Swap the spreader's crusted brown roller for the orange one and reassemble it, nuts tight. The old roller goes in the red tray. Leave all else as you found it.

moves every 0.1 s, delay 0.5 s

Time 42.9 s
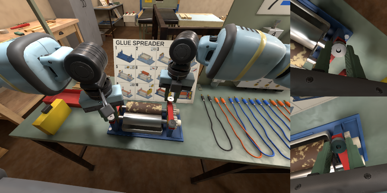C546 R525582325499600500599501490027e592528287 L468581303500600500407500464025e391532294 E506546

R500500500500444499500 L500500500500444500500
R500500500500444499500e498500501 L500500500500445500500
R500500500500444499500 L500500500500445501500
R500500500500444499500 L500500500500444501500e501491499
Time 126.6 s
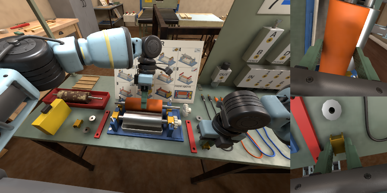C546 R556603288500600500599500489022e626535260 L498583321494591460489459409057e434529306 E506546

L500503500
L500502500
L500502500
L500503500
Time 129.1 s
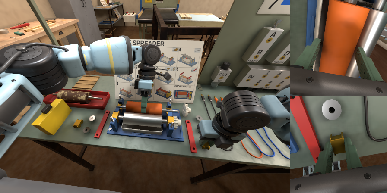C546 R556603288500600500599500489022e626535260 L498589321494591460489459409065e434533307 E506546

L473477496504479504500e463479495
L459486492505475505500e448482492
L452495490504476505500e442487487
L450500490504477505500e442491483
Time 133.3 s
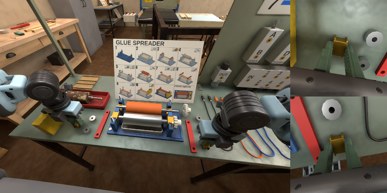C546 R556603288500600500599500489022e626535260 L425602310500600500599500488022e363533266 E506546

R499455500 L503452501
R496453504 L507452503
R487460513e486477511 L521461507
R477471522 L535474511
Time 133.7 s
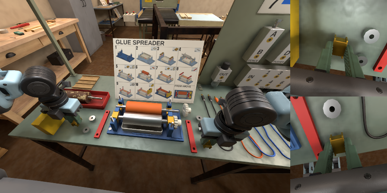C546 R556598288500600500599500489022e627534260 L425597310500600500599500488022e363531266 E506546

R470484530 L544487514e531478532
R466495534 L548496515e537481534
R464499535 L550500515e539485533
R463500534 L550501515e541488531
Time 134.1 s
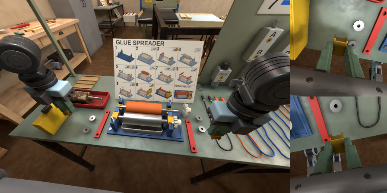C546 R555579290500600500599500489022e626526259 L427577311500600500599500488022e364525265 E506546

R464501534 L549500515
R466504532 L547502514501499499500
R476512523 L535511510
R487520513 L520519506
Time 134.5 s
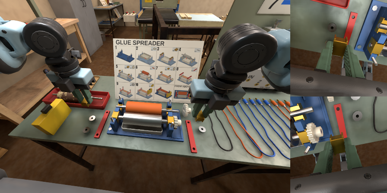C546 R541573302500600499599500489022e614519270 L446572317499600499599500488022e377516278 E506546

R495520506 L508520503
R499516502e498504502 L501516501
R500509500 L499509500
hold
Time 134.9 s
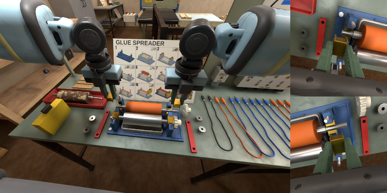C546 R526574316500600499599500489022e597519282 L467573323500600500599500489022e395512291 E506546

L500500499
hold
hold
R500501499 L500501499
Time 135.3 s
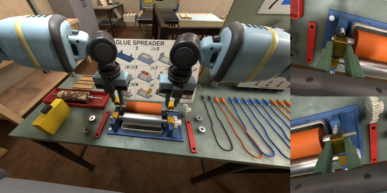C546 R524581319500600500599500489022e593523285 L470580324500600500599500489022e399516295 E506546

R500502499501501500500 L500502498500501501500
R501504499 L500504499
R501505500 L501504500
R500505500 L500505500e501499500
R499505500 L500505500
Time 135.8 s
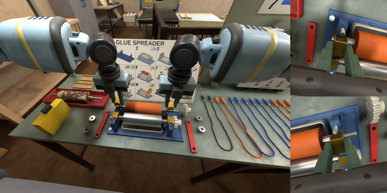C546 R524582319500600500599500489022e593523285 L470581324500600500599500489022e399516295 E506546

R499506500 L500506500
R499508500 L500508500
R499510500 L500510500
R500500500 L500500500
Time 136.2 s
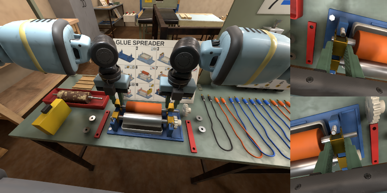C546 R524584318500600501599500488022e594524285 L470583323500600500599500488022e400517295 E506546

L500495501
hold
hold
hold
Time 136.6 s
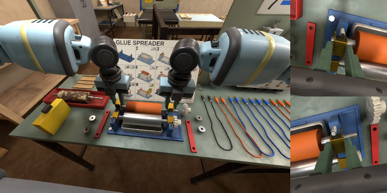C546 R524584319500600501599500488022e594524285 L471583324499600501599501488022e400516296 E506546

hold
R499499500 L500500499
R499497500
hold
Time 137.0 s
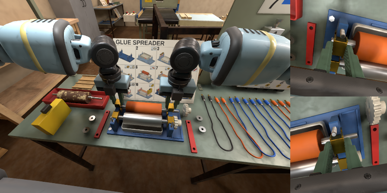C546 R524584318500600501599500488022e594524285 L470583323500600500599500488022e400516295 E506546

hold
hold
L500501500
R500500500500499499500 L500503500500499499500
R500501500 L500504500
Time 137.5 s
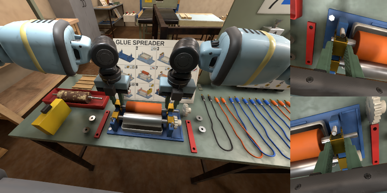C546 R524583318500600501599500488022e594524285 L470583323499600500599500488022e400516295 E506546

R500503500 L500505500
R500504500 L500505500
R500505500 L500505500
R500505500 L500504500
R500505500 L500504500
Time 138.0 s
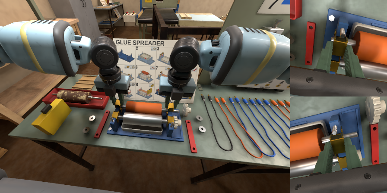C546 R524583318500600501599500489022e593524285 L470584323500600500599500489022e400517295 E506546

R500504500 L500504500
R500504500
R500504500
R500505500
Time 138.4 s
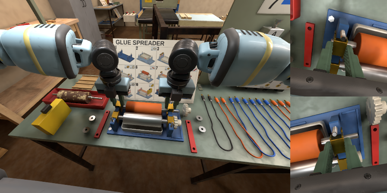C546 R524585318501600501599499489022e593525285 L470586323500600500599500489022e399518296 E506546

R500504500
hold
hold
R500500500
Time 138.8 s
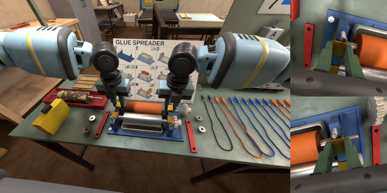C546 R524587318501600501599499489022e593526286 L470587323500600500599500489022e400518296 E506546

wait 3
R500500500500500500514 L500502500500500500514
hold
L500501500
hold
hold
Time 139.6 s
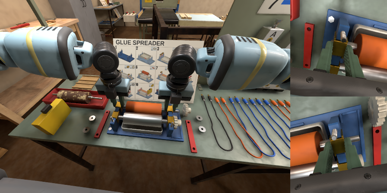C546 R524588318501600501599499489022e593526286 L470587323500600500599500489022e400518296 E506546

hold
R500498500500499500500 L500497500
R500491500500497501500 L500490500
R500482500500491501500 L499481499500500500497
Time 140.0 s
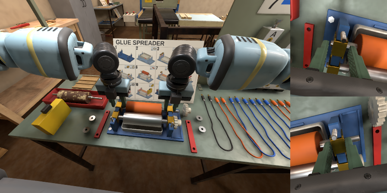C546 R524588318501600501599499489032e593526286 L470587323500600500599500489036e400519296 E506546

R501474500500481502503 L494470496
R506473501501473503500 L485467490
R514479503502469503500 L472480481e472491480
R523488505502469503500 L464498475
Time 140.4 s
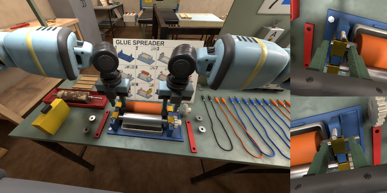C546 R524587318501600501600500490036e593526285 L470586323500600500599500489036e400518296 E506546

R530496506502470503500 L464513475
R534500507502469503500e527506484 L471525480
R535500507503469503500e526506483 L484535489
R533502506503469503500 L494537496
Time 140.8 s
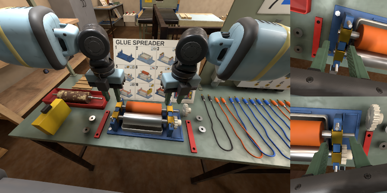C546 R526577319496600502598503521039e596524284 L466575320500600500599500489033e396514292 E506546

R528508505503469503500 L498529499
R521514504504469503500 L500518500
R513522502505469502500 L500508500
R506526501504472502500 L500502500
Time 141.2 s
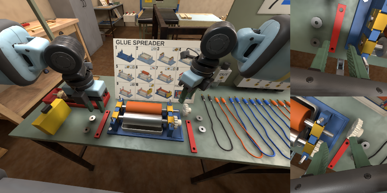C546 R539575321490599502577506563039e607526278 L452582311501600500599500489033e381517283 E506546

R502525500503477502500e504512497
R500518500503484501500
R500509500502492501500
hold
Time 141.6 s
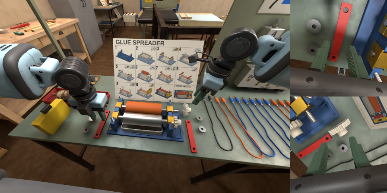C546 R550579323484599502541504591039e616532272 L451593310500600500599500489033e380523284 E506546

R500499500
hold
hold
R499506502500501500500
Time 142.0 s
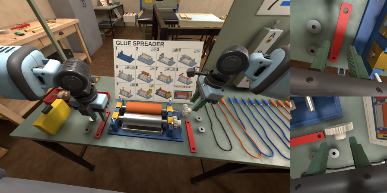C546 R551589324481598502511500599039e618538271 L451594311500600500599500489033e380524285 E506546

R497513503500502500500
R497519503
R497521502
R498519500
R498515499
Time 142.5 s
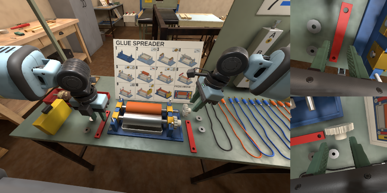C546 R551589323480598502511500599039e618539270 L451594311500600500599500489033e380524285 E506546

R499509500
hold
hold
R500500500500500500461
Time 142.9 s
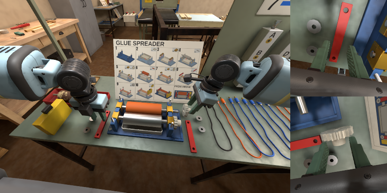C546 R550596325480598502513500599039e617542271 L451594311500600500599500489033e380524285 E506546

hold
hold
hold
hold
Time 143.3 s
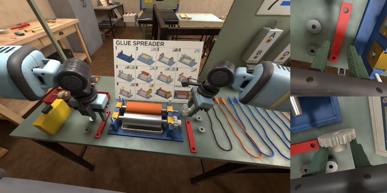C546 R549601325480598502513500599039e617544272 L451594311500600500599500489033e380524285 E506546

hold
R500493500
R499486499
R496482492e503489498
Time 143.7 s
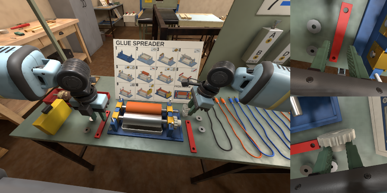C546 R549601325480598502513500599024e617544272 L451594311500600500599500489033e380524285 E506546

R493482485500499500500
R489488482
R486495483500499500500
R486501489
R488500496
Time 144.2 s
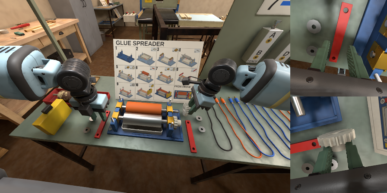C546 R549598324480598502513500599024e617543271 L451594311500600500599500489033e380524285 E506546

R493500500
R498500500
R500500500
hold
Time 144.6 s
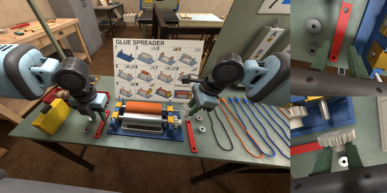C546 R545592317481598502512500599024e618539271 L451592310500600500599500489033e380523284 E506546

hold
R499500500
R497500501
R495500501
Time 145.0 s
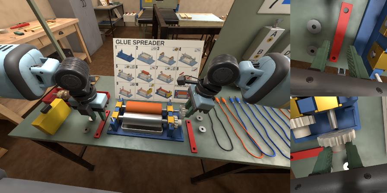C546 R541592316481598502511500599024e616539272 L451593310500600500599500489033e380523284 E506546

R495500501
R495500500
R495500500
R494500501
R494500501
R494500500
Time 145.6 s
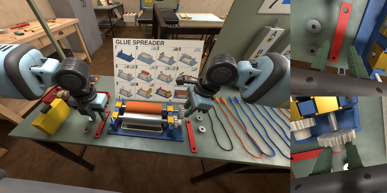C546 R541592316481598502511500599024e615539273 L451593310500600500599500489033e380523284 E506546

R495500500
R495500501
R494500501
R494500501
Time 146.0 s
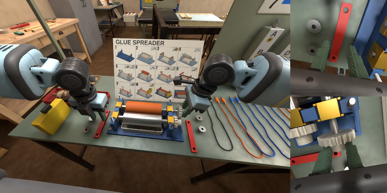C546 R538592317481598502511500599024e614539274 L451593310500600500599500489033e380523284 E506546

R495500500
R495500500e497496502
R495500501
hold
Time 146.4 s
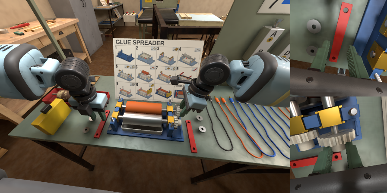C546 R536592317481598502511500599024e612539276 L451593310500600500599500489033e380523284 E506546

R499500500
hold
hold
R500500500500500500514
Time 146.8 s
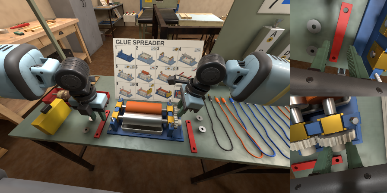C546 R533592317481598502511500599024e610539277 L451593310500600500599500489033e380523284 E506546

hold
hold
hold
R500496500
R502488500
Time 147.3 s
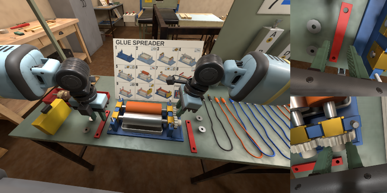C546 R533592317481598502511500599024e610539277 L451593310500600500599500489033e380523284 E506546

R504479500500502500500
R505473500500506500500
R504471498499513500495
R504472495497522500500
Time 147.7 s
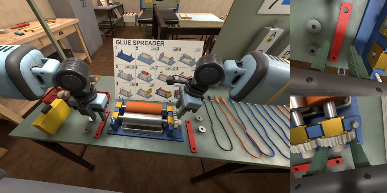C546 R533592317481598502511500599038e610539277 L451593310500600500599500489033e380523284 E506546

R506479489496528500500e505484494
R510489481496530499500e510487489
R513497475496530498500e514491486
R514500472496530498500e514493485 Le501497500
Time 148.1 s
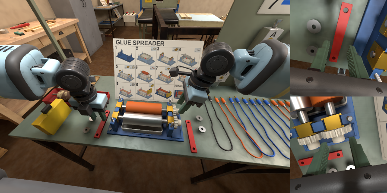C546 R534584317480598503515500599038e610535277 L451593310500600500599500489033e380523284 E506546

R513504474496530498500e512495487
R511508478496530498500
R510514482496530497500
R508518487496530497500
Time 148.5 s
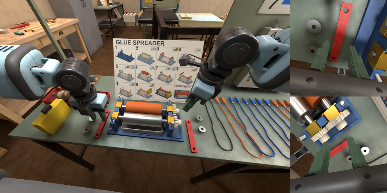C546 R537575312483598505551505586033e613529273 L451593310500600500599500489033e380523284 E506546

R505524491496531497500
R503529495496530496500e496505506
R502528497496527496500
R501523499497521497500
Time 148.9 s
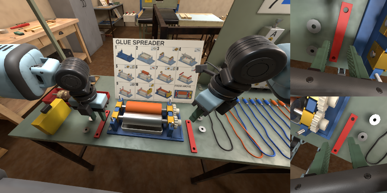C546 R543577300490599506587506549033e619527268 L451593310500600500599500489033e380523284 E506546

R501515499498514498500
R500506500
R500501500
R500500500500500500500
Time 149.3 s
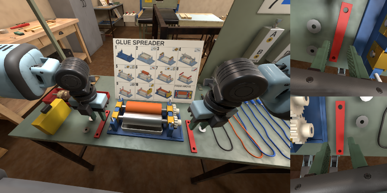C546 R545588297497600502600502506033e619529268 L451593310500600500599500489033e380523284 E506546

hold
hold
R500506500 L500506499
R500513499 L500513499
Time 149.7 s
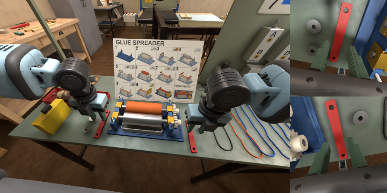C546 R545594297500600500599500489033e617532270 L451593310500600500599500489033e380523284 E506546

R500518499 L500518499
R500519499 L500519499500501500500
R499517500 L500517499
R499514500 L499514499
R500508500 L499508500
hold
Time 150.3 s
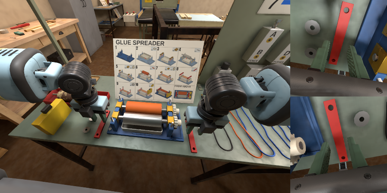C546 R545597296500600500599500489033e617533271 L451596310500600500599500489033e380524285 E506546

hold
R500500500500500500467 L501499500500500500467
hold
L500500500
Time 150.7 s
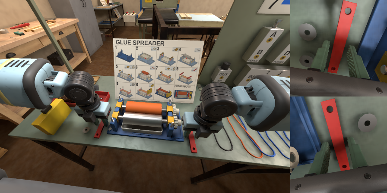C546 R545604296500600500599500489033e617537271 L451603310500600500599500488033e381527286 E506546

hold
hold
hold
R500491500e501493499 L500494500
R500481500e501487498 L500485500e499491497
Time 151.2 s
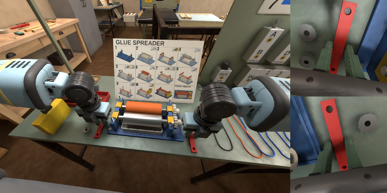C546 R545605296500600500599500489020e617538271 L451603310500600500599500488020e381528286 E506546

R500466500e501481496 L500471501e500483495
R500453500500501500500e501477495 L500459500e500488495
R497447502e498474497 L501452500e498481492
R492449505e492474501 L503453502e503477494
R479460513 L515457506500499500500e514477503
